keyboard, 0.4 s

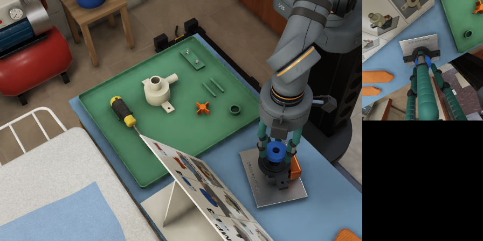R 157 920 570, 0 100 0, -69 0 72, 48. Base. Camera 1862, -5 81 58, 100 6 0

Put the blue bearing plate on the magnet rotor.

> d1 f10 x10
